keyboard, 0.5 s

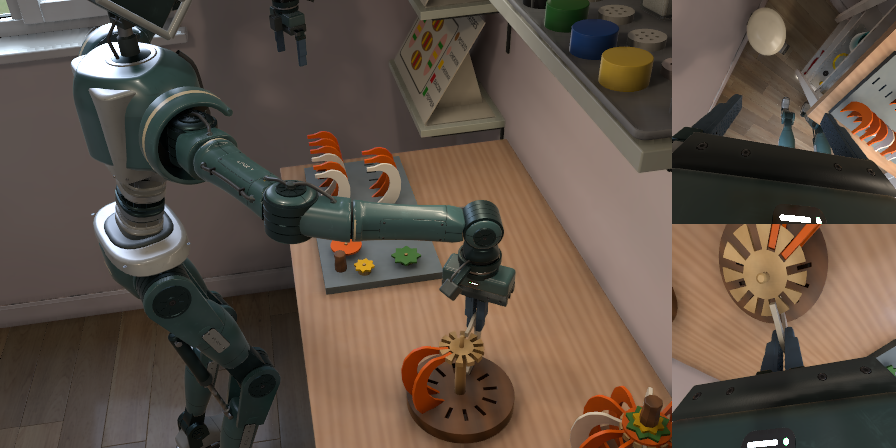R 177 914 943, -1 100 0, -89 0 47, 5. L -175 796 1868, 0 100 0, 52 0 -86, 110. Base. Camera 1902, -4 59 81, 100 7 0

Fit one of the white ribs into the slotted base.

R> f8 x5
